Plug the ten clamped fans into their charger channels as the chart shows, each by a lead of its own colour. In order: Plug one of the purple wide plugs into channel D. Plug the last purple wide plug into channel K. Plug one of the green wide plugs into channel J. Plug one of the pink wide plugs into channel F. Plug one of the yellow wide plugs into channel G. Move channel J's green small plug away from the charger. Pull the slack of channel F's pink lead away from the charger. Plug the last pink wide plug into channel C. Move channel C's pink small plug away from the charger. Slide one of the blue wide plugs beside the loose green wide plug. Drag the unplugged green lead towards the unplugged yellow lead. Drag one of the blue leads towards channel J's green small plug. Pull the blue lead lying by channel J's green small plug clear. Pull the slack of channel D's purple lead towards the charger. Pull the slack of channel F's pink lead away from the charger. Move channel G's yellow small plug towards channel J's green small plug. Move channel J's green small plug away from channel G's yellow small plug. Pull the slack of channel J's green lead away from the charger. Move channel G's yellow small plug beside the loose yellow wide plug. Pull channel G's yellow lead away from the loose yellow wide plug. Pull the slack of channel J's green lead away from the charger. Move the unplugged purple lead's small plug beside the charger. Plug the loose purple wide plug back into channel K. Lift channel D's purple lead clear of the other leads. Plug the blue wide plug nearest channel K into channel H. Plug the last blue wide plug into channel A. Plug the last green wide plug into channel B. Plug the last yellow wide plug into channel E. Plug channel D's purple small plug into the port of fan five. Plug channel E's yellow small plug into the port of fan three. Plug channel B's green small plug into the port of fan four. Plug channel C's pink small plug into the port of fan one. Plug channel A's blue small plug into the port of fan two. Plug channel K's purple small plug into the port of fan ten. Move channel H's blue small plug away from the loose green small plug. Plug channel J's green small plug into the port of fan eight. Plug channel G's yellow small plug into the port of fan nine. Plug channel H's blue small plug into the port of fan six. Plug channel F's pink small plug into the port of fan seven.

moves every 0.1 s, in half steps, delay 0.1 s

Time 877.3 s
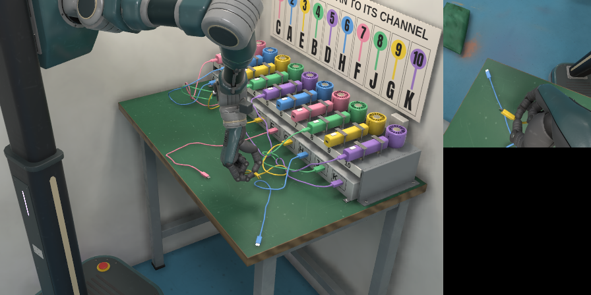C533 R524700525569572494435559452000t517541607i519554609m507545563r490543556l478542551e505584499

R514490504521462487500
R507494502515476493500
R505496503509484495500t504519487i505481486
R506496500507486496500t503515491i504485490m500500499r499501499
R504496501507486496500t502510494i502489493l500501499
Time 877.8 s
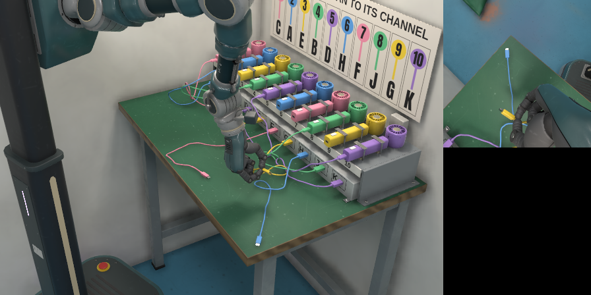C533 R528698527573563527458573446000t517541607i519554609m507545563r490543556l478542551e503575500

R506494500509486495500e485496479
R506494500509486495500l501500500e469508453
R506496500509486495500m500500501e461516441
R503498503510486497500e456522438
R505496503510484497500e456520444
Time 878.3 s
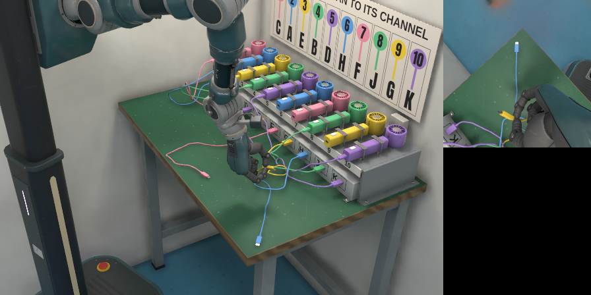C533 R530697527571558541467578447000t518541607i522554609m507545562r489544555l478542550e498575492

R506496506510484497500e458520450
R506496505510484497500e463518461
R505496503510484497500e464516465
R507496502509484495500e470514471
R509496503513478496500
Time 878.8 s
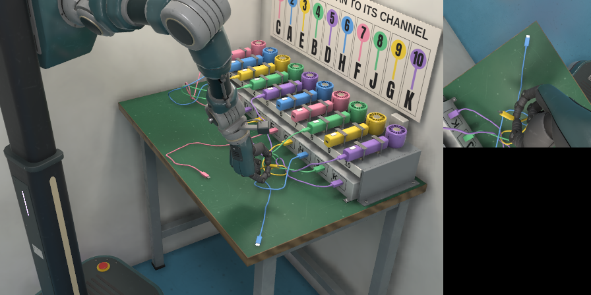C533 R531696528565552555476583450000t518541607i522554609m507545563r489544555l478542550e488580480

R516496506524464495500
R521494508532454495500t501511493i499489493l500500501
R522496512537448497500
R522498512537448499500t502513491i500487491r500499500e533518519
R526498515538448501500t503515490i502484489
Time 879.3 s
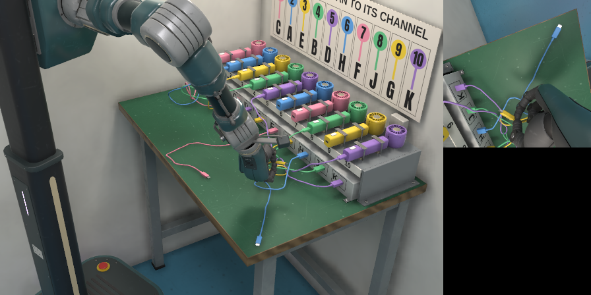C533 R535694531545535582493593465000t516541607i520554609m507545563r489544555l478542551e481585474

R526496517539448503500t503513491i502486490
R522496518539448505500t503515490i502484489
R522496518538448507500t504517488i503483487
R529496520536450508500t504519487i503481486
R535498525532454509500t504521485i504480484
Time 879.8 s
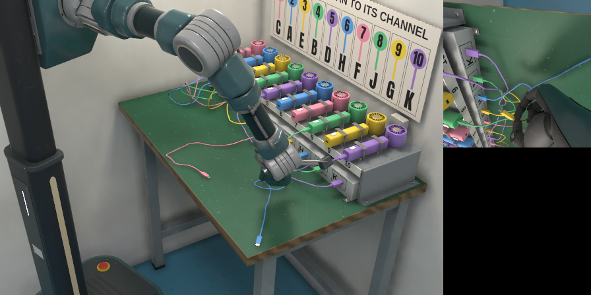C533 R540693535501504600499600496000t517541607i520554609m507545563r490543556l478542551e495595484

R540498528526462509500
R531498526517472507500
R515496514509486503500
hold
Rt505519486i505480485
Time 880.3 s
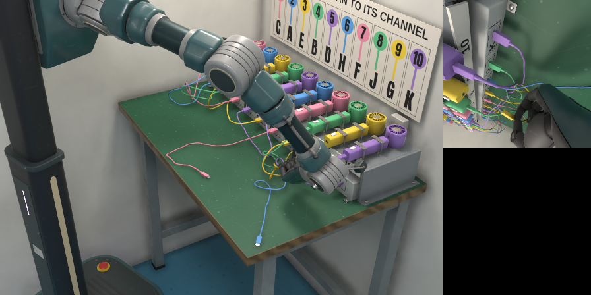C533 R547692540473485595491599513000t516541607i519554609m507545563r490543556l478542551e506613500

Rt504515490i504484489m500500499r500501499l500500499
Rt503511493i503488492
R499498502t503510494i503489493
R510498512501502498500l501500500
R525498522505502496500m500500501
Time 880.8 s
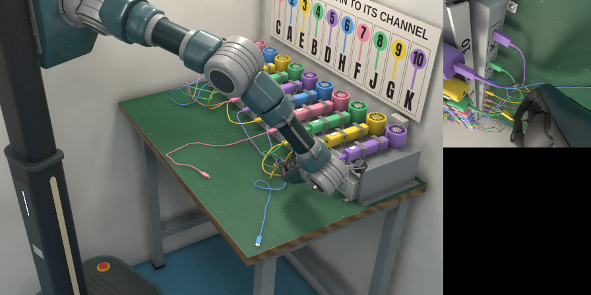C533 R547692540473484595491599514000t516541607i519554609m507545562r490544555l477542550e506614501

R533500527505500496500
R531500526505500496500
R525496522
R517496516
R509496508
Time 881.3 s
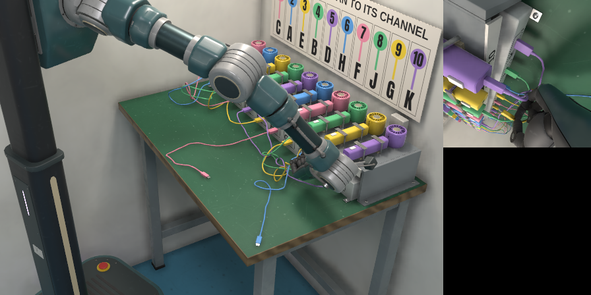C533 R555692546473481594493598518000t516541607i519554609m507545563r490544555l478542550e508621507

R501498504
hold
hold
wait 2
R494496500
R492494500
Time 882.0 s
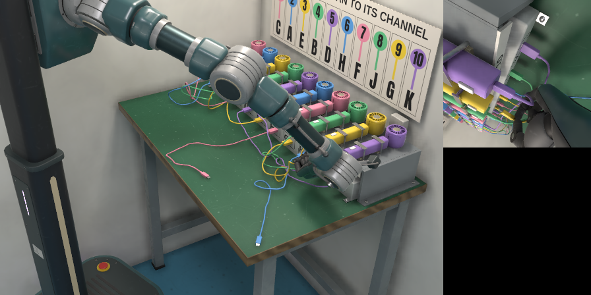C533 R557692547473481594493598518000t516541607i519554609m507545563r490544555l478542550e508623509

hold
hold
hold
R503498503501500498500
R508498506
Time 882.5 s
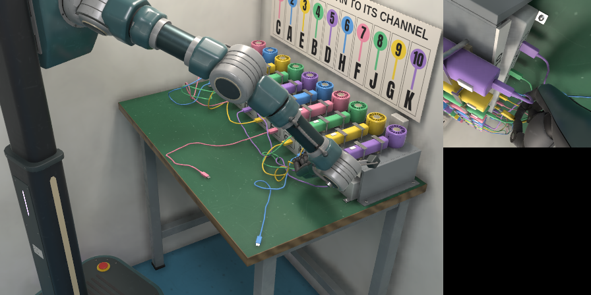C533 R557692547473481594493598518000t516541607i519554609m507545563r490544555l478542550e508622509

R511498507504500499500
R509496508
R506496506t503511493i503488492r500500501l500500501
R502496506i503489493
R500496506t503510494
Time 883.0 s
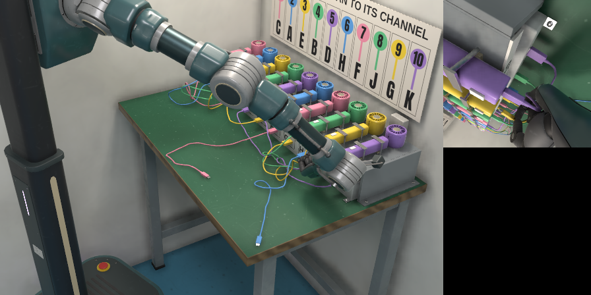C533 R560692548473479594494598520000t516541607i519554609m507545563r490544555l478542550e508628514

R500496506
hold
R497496505t503511493i503488492
Rt503513491i503486490
R497496505t504515490i504485489
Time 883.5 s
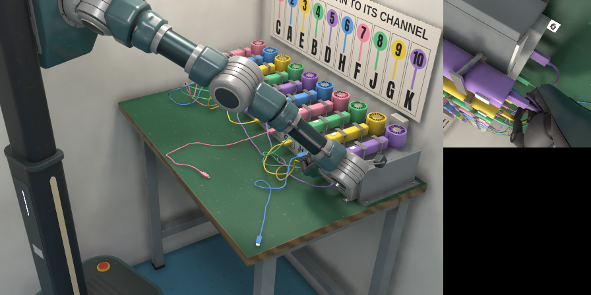C533 R562692549473479594494598520000t516541607i519554609m507545563r490544556l478542551e508632516

Rt504517488i504483487
Rt504519487i504481486
Rt505521485i505480484
hold
hold
R492494500
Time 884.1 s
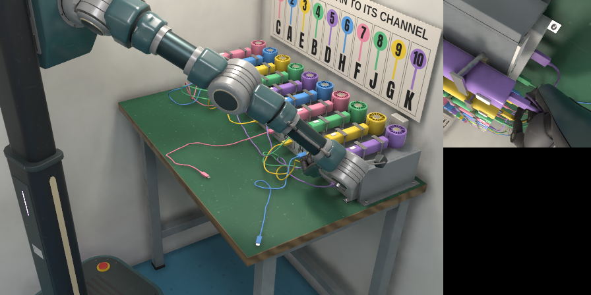C533 R562692549473479594494598520000t516541607i519554609m507545563r490544556l478542551e507634517

R484494496
R474494491
R469496488
R476494490t504517488i504483487r500500499
Rt503513492i503487491m500500499l501500499
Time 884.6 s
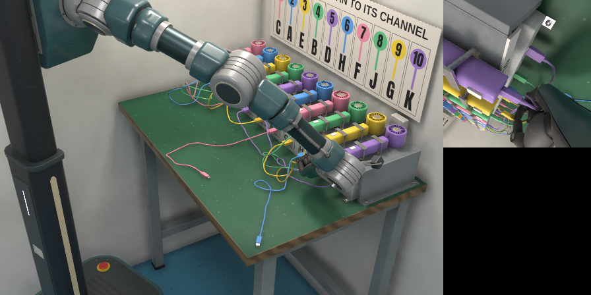C533 R559692547473479594494598520000t516541607i519554609m507545563r490544556l478542551e508626511

Rt503510494i503489493
R494498502
hold
R491496505 B499499500
R490496509 B498496500
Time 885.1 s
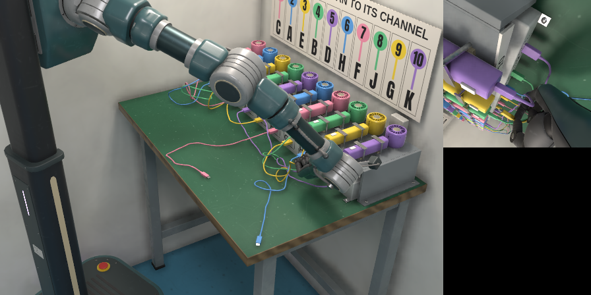C533 R558692547473479594494598520000t516541607i519554609m507545562r490543555l478542550e508624510

R488496514 B498493500
R486496517 B497490500
R484498522 B496488500
R482498524 B495486500
R480496525 B495486500
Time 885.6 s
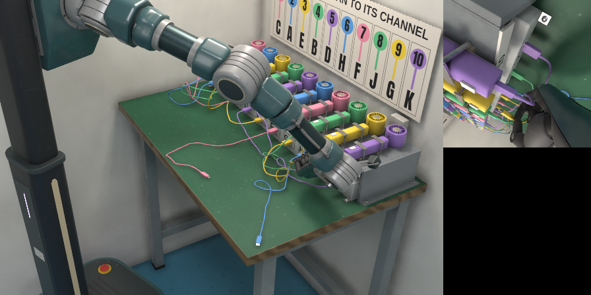C533 R558692547473479594494598520000t516541607i519554609m507545562r490543555l478542550e510620505

R481496527 B495486500
R481496529 B495486500
R483496526 B495487500
R484498522 B495488500
R486498517 B496491500
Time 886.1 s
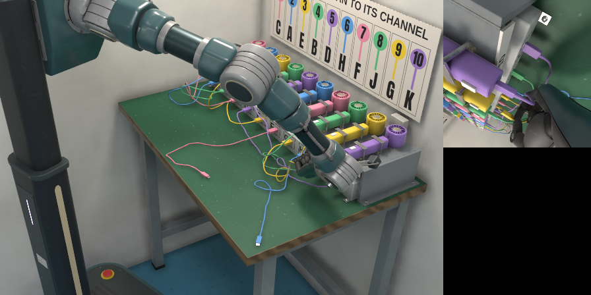C533 R558692547473479594494598520000t516541607i519554609m507545562r490543555l478542550e514616495

R489496512 B498493500
R492496509 B499496500
hold
hold
hold
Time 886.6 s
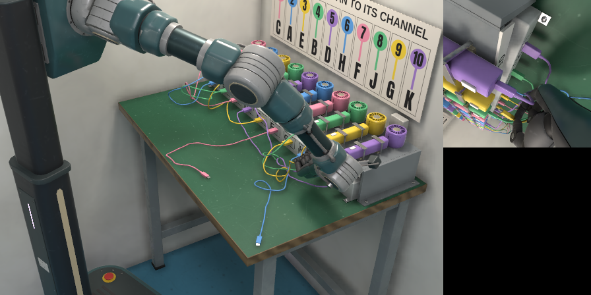C533 R558692547473479594494598520000t516541607i519554609m507545562r490543555l478542550e516614492

R503500503500502500500
R511502507500504500500
R511500509
R508498506
R503496503
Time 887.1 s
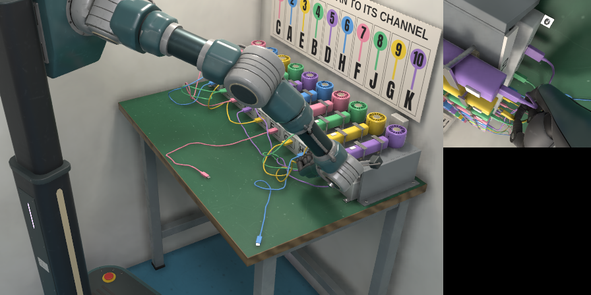C533 R560692548474479594494598520000t516541607i519554609m507545562r490543555l478542550e516616493

R501498502
R499498502
hold
hold
hold
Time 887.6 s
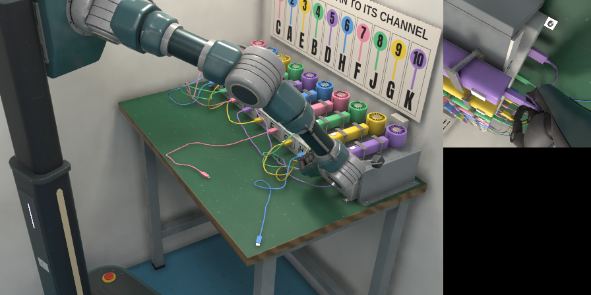C533 R561692549475479594495598520000t516541607i519554609m507545562r490543555l478542550e516616494

hold
hold
R498498499
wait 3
R499498502
R501496504
R501496504
R501496502
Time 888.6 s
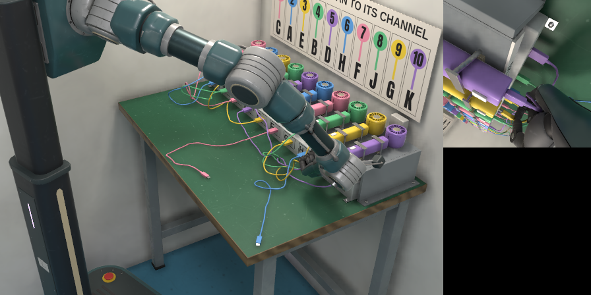C533 R561692549474479594494598520000t516541607i519554609m507545562r490543555l478542550e517617494

R502498501
R503498503t503512492i503487491m500500501l500500501
Rt503514491i503485490
Rt504516489i504484488
Rt504518487i504482486
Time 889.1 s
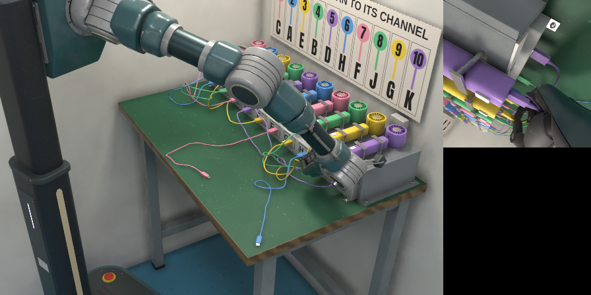C533 R562692549474479594494598520000t516541607i519554609m507545562r490544555l478542551e517617495

Rt504520486i504480485
Rt505521485i505480484
R498498501
R496498501
hold
R495498504
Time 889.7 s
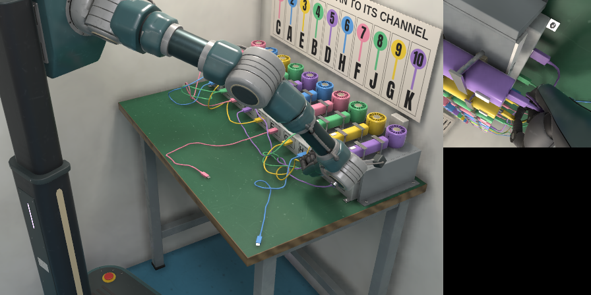C533 R562692549475479594494598520000t516541607i519554609m507545563r490544555l478542551e517617495

R497498505
R499498504
R501496504
R503496503
hold
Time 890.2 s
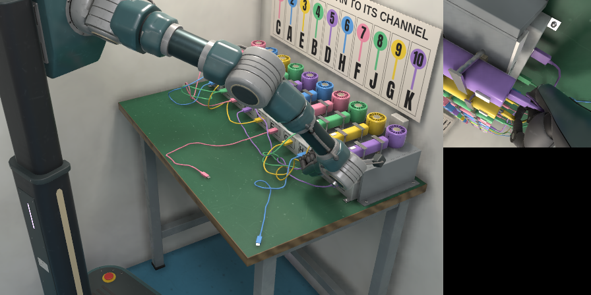C533 R562692550475479595495598520000t516541607i519554609m507545563r490544555l478542551e517617495

hold
R503498503
R504498501
hold
R504498501
R506498500
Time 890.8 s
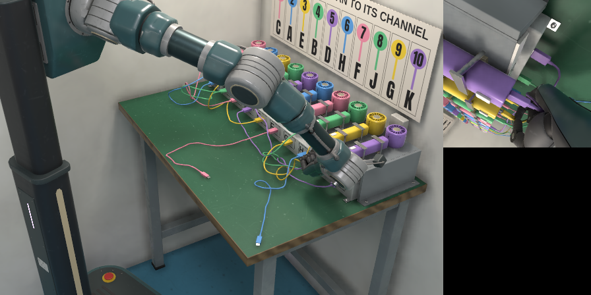C533 R562692549474479594494598520000t516541607i519554609m507545563r490544555l478542551e517618495

hold
R506496500
hold
hold
hold
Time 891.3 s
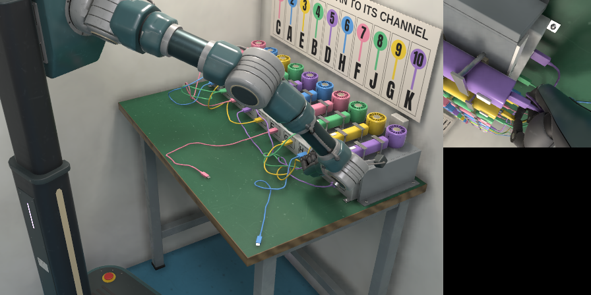C533 R562692549474479594494598520000t516541607i519554609m507545563r490544555l478542551e517618496

R504498501499504498500
R506498500499506498500
R508496500499506498500
R508496500500506500500
R510496499500508500500
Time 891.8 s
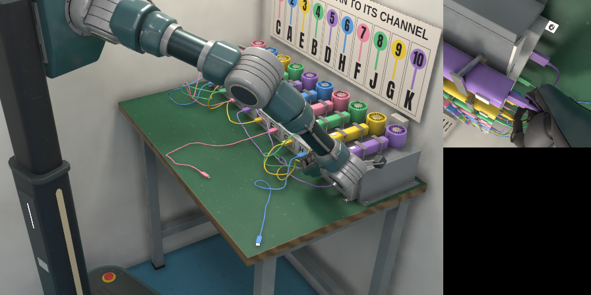C533 R562692549476480595495598520000t516541607i519554609m507545563r490544555l478542551e517617495

hold
R512496498501506498500
hold
hold
R513496500
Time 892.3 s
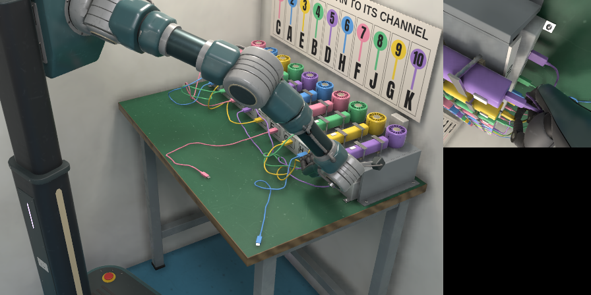C533 R563692549480479596496598521000t516541607i519554609m507545563r490544555l478542551e516617494

R513496502
R515496502
hold
R515494502
R518494503
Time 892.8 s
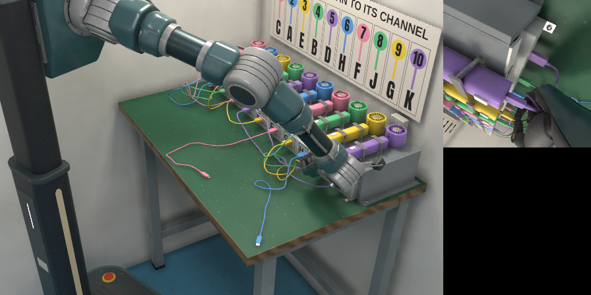C533 R563692549480479596495598520000t515541607i519554610m507545563r490544555l478542551e516617494

hold
hold
R511496501499502498500
hold
hold
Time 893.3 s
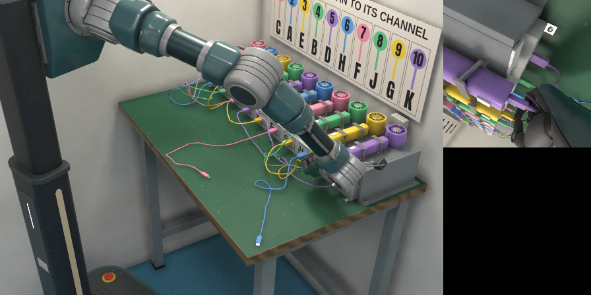C533 R564692549480480596495598520000t515541607i518555610m507545563r490544555l478542551e517618495

R510494505
hold
R511492507
hold
R506494506
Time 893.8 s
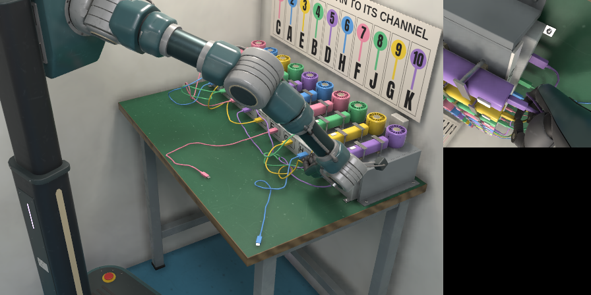C533 R564692548480480596495598520000t515541607i518555610m507545563r490544555l478542551e517617495

R502494506
R499494504
R497494503
hold
hold
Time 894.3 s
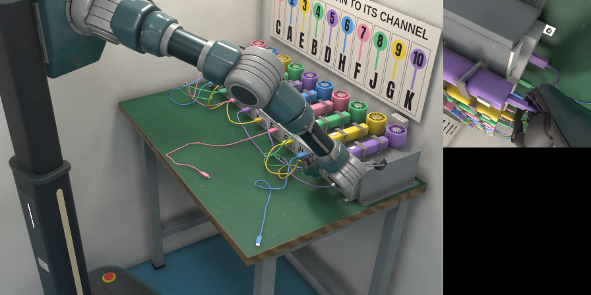C533 R564692548481480596496598520000t515541607i518555610m507545563r490544555l478542551e516616494

hold
Rt505518487i504481485m500500501r500499501
Rt504507494i502492492m499499505r500500503l500499501
R499496502t503492499i500506497m499499506r500498505l501497505
Rt502487501i499511498m500498506r500498506l501497508
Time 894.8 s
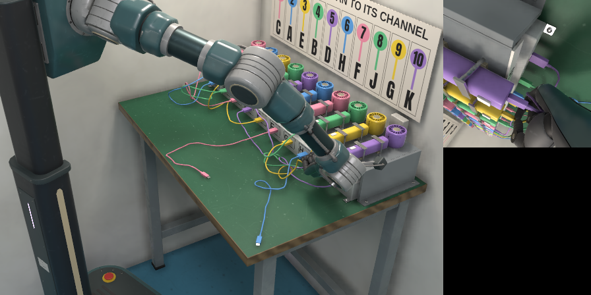C533 R564692549480480596496598520000t515541606i519555609m506544566r490543557l478541552e516616494

R496498495t502485503i499512500m500500503
R490498488t500492501i499510501m500500502
R485496479t500498499m500500505r500500502
R482496474i499503500r500500502
R473494466t500501499m500500503r500500502
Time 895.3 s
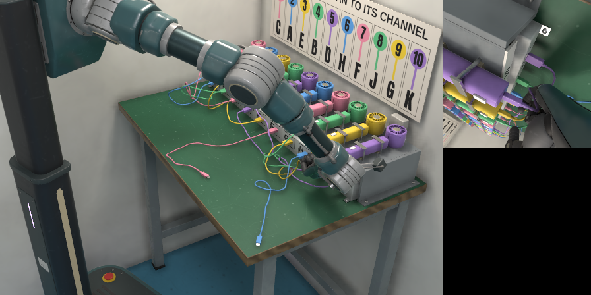C533 R563692546481479596496598520014t518528607i517569608m506543573r490541563l478539559e516616492

R461492462i500498500r500500502
R449486457i501496500
R440482455r500499501
R442482461i500498500
R452484473
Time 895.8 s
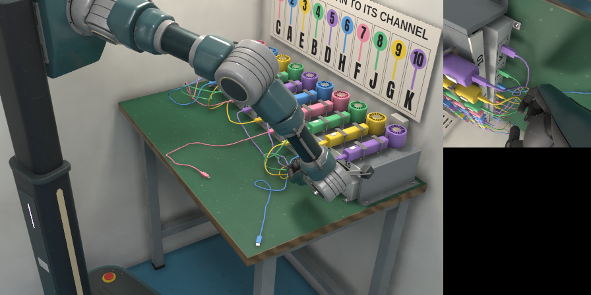C533 R552689535481480596496598520012t518528606i518566608m506543574r490540566l478539559e512609483

R471490486
hold
hold
hold
hold
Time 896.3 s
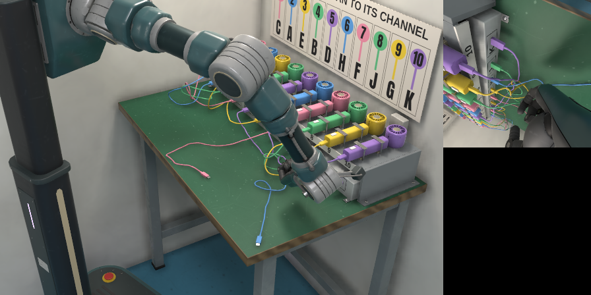C533 R547688533481480596496598520011t518528606i517566608m506543574r490540566l478539559e509605479

R482498489482516497500
R466496479465534494500
R455492470455542491500
R456494472453542491500e445412458
R461498474454544493500e463418482
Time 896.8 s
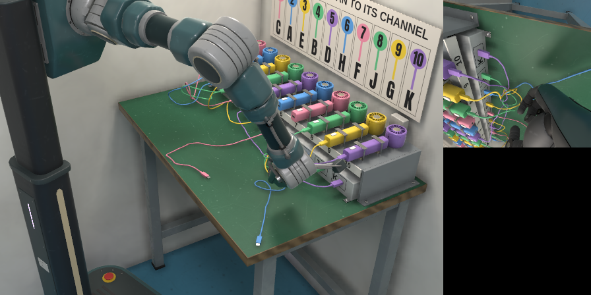C533 R543688529498499600502600501011t518528606i517566608m506543574r490540566l478539559e501593470

R465502475453544496500e467432489
R470506476453544497500
R473506475454544501500
R472510475456544507500
R473512475457544509500
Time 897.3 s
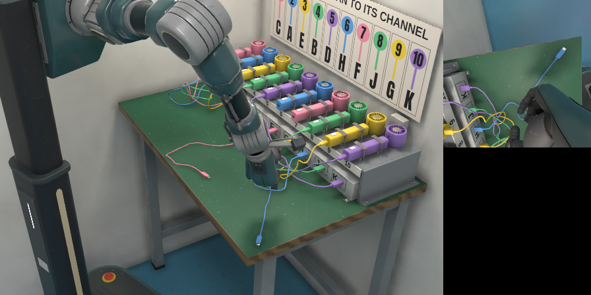C533 R536691521539540583496591458011t518528606i517566608m506543574r490540566l478539559e489579463

R476514476458546513500
R478512475458546515500
R478514477460546519500
R481514479463546522500
R480514477464546526500
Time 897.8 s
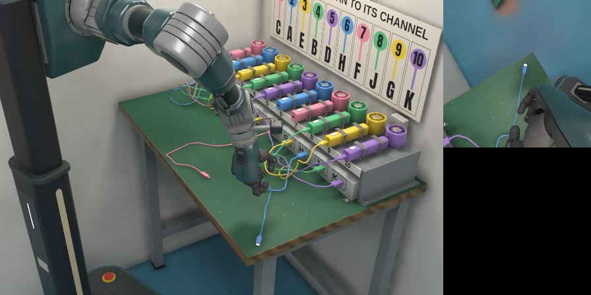C533 R530695513557570543464568437011t518528606i517566608m506543574r490540566l478539559e488584461

R480514475467546529500
R481518472471548530500
R484522467476550530500
R486526462482552531500
R488530460486554529500
